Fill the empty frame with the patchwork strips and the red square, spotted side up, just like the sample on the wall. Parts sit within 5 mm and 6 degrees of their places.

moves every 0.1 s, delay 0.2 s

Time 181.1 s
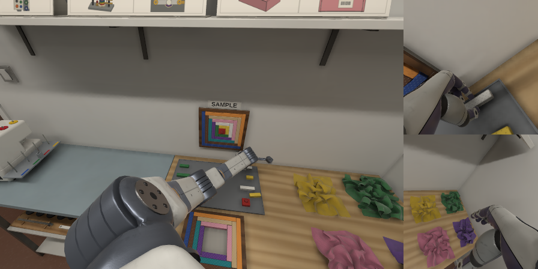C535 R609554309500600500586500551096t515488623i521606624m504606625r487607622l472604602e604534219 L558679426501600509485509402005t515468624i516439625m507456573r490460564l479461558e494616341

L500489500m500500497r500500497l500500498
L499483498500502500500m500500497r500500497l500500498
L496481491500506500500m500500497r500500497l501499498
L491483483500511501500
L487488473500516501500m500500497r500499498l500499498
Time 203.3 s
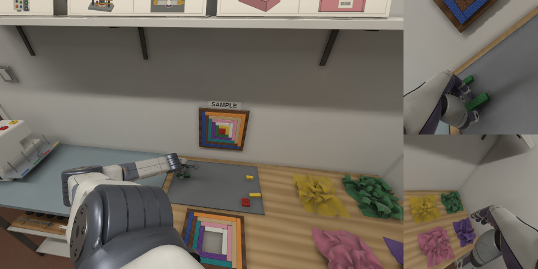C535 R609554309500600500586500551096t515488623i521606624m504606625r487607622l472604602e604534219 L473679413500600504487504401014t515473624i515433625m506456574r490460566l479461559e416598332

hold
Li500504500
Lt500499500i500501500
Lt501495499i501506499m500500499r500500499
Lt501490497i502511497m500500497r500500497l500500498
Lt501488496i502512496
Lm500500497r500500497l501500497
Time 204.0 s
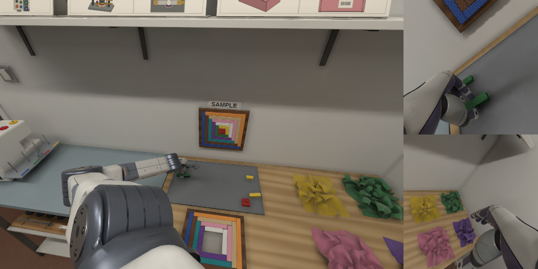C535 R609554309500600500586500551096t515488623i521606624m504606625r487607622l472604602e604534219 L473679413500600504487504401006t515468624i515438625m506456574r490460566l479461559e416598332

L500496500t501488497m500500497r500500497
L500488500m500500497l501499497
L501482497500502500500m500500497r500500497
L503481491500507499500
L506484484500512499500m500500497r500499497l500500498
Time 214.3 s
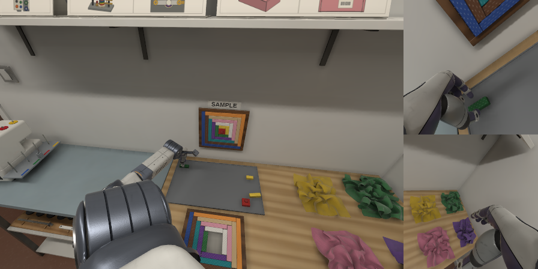C535 R609554309500600500586500551096t515488623i521606624m504606625r487607622l472604602e604534219 L473675430501600504485504401013t515473624i515433625m507457574r490460566l479461560e432615330

L500501500
L501504500
L501506500
L500506500
L500505500
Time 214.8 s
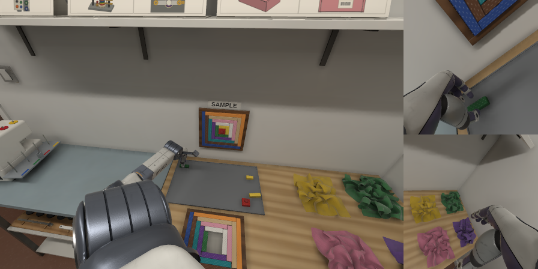C535 R609554309500600500586500551096t515488623i521606624m504606625r487607622l472604602e604534219 L474676430501600505485505401013t515473624i515433625m507457574r490460566l479461560e432616330

L500506500
L500506500
hold
L501501500
hold
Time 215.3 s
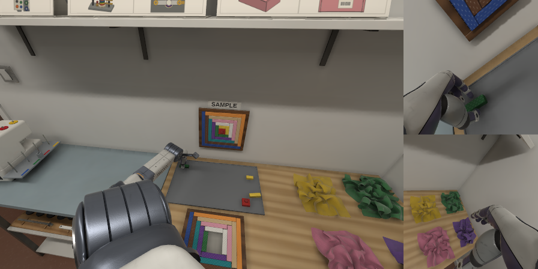C535 R609554309500600500586500551096t515488623i521606624m504606625r487607622l472604602e604534219 L473679430501600505485505401013t515473624i515433625m507457574r490460566l479461560e433617330

hold
Lt500496500i500504500
hold
Lt500496500i501504500
Lt500497500i501504500
Lt500497499i500503499r500500499l500500499
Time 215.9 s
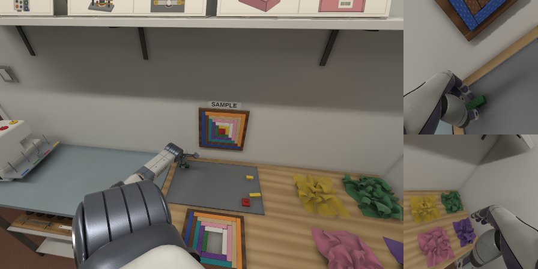C535 R609554309500600500586500551096t515488623i521606624m504606625r487607622l472604602e604534219 L474679430501600505485505401008t515470624i515436625m507457574r490460566l479461560e434617330

Lt501493498i501508498m500500498r500500497l500499498
Lt501489496i502511496m500500497l501500497
Lt501489497m500500497r500500497l501499497
L500499500i501511497m500500497r500500497
L500492500i501510497m500500497r500500497l501500498
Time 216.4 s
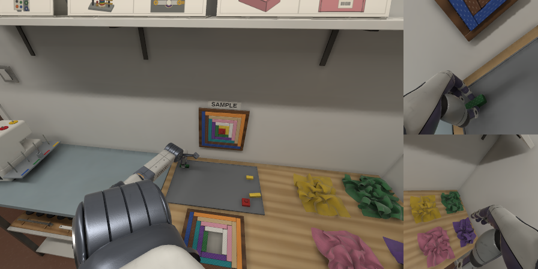C535 R609554309500600500586500551096t515488623i521606624m504606625r487607622l472604602e604534219 L474679430501600505485505401004t516467623i516439625m507456572r490460564l479461557e434617330

L500485499m500500497r500500497l500500498
L503481492m500500497r500500497l500500498
L506482483
L510486472m500500497r500499497l500499498e485502483
L513491462499500499500
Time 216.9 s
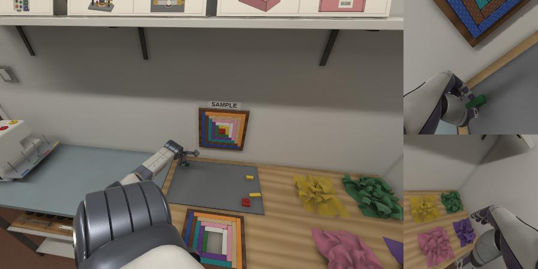C535 R609554309500600500586500551096t515488623i521606624m504606625r487607622l472604602e604534219 L474673427501600505485505401004t516467624i516439625m507456567r490460559l479460554e431616329

L516495454
L518497449499500499500m500499498r499499499l500499499
L519499447500500499500
L519500447500500498500
L519500446r500498499
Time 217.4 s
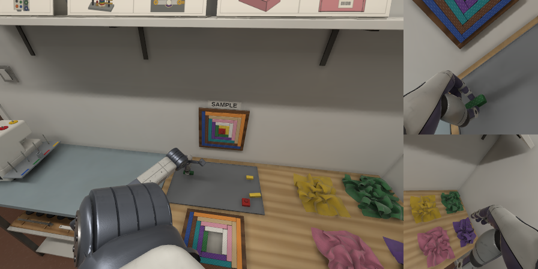C535 R609554309500600500586500551096t515488623i521606624m504606625r487607622l472604602e604534219 L482669405502600505486505401005t516467624i516439625m507456564r490459557l478459552e425620316

L519500446499500499500e498509466
L520500446499500499500e499508467
L519501446
L519501446499500499500
L519501446499500499500
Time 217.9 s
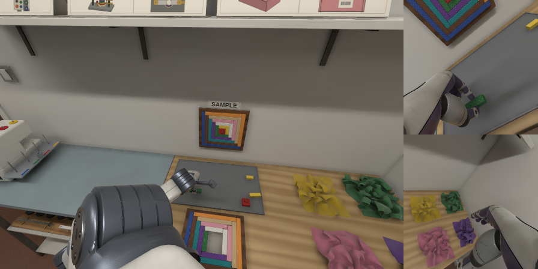C535 R609554309500600500586500551096t515488623i521606624m504606625r487607622l472604602e604534219 L492668378504600505486505401005t516467624i516439625m507455563r490457556l478458551e423625298

L520501446499500499500
L519501447499500499500e500499471
L520501447e490492487
L518503448499500499500e489491493
L517504452499500498500e492494495
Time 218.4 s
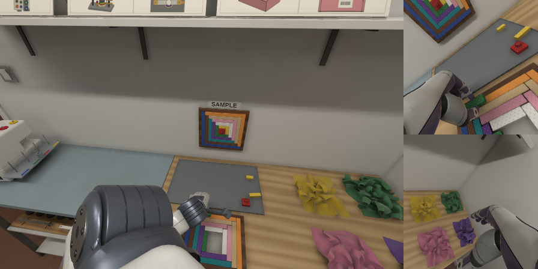C535 R609554309500600500586500551096t515488623i521606624m504606625r487607622l472604602e604534219 L501669350506600504486505401005t516467624i516439625m507455563r490457556l478458551e425629278

L515505458e496498493
L512507467e497498498
L508508478e497498504
L504506490e497499506
Le498500503
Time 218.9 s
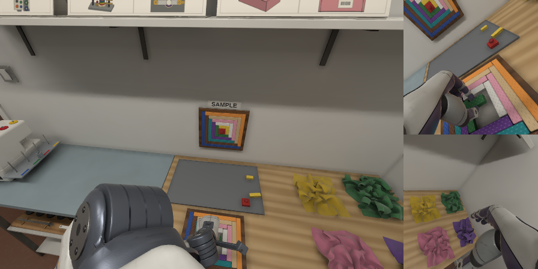C535 R609554309500600500586500551096t515488623i521606624m504606625r487607622l472604602e604534219 L509671328508600504487505401005t516467624i516439625m507455563r490457556l478458551e422626275

L500501500
hold
L500501500500500499500
L500502501500501499500
L499505501500501499500
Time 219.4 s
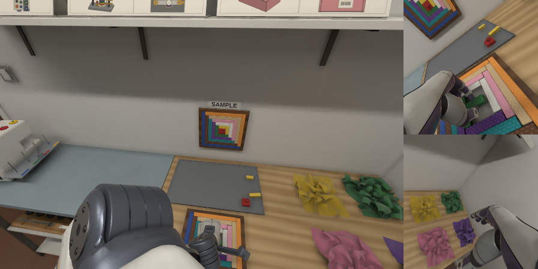C535 R609554309500600500586500551096t515488623i521606624m504606625r487607622l472604602e604534219 L509672326508600503487504401005t516467624i516439625m507455563r490457556l478458551e422626276

L499506501500501498500
L499505500
L499502500
L499503500500500502500
L500504500501500504500
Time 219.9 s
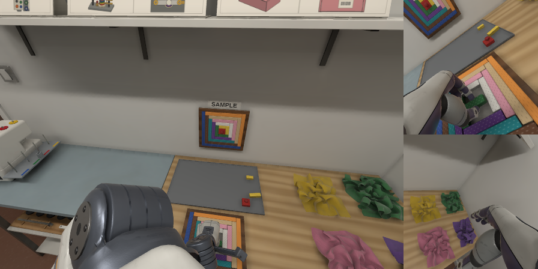C535 R609554309500600500586500551096t515488623i521606624m504606625r487607622l472604602e604534219 L509675326510599503485504401005t516467624i516439625m507455563r490457556l478458551e420624276

L502506500501500504500
L502506500501500504500
L501506500500500504500
L501504500500500503500
hold
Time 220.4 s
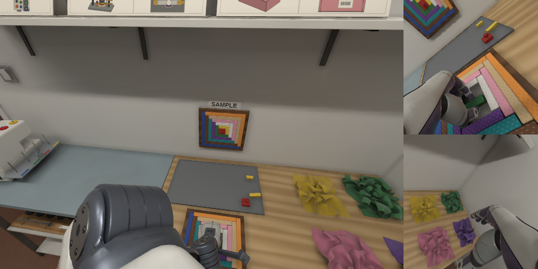C535 R609554309500600500586500551096t515488623i521606624m504606625r487607622l472604602e604534219 L509677327504600504485505401005t516467624i516439625m507455563r490457556l478458551e423626276

hold
Lt500491497i501509497
Lt500496499i501504499
Lt500501500i500499500
Lt500502500i500497500
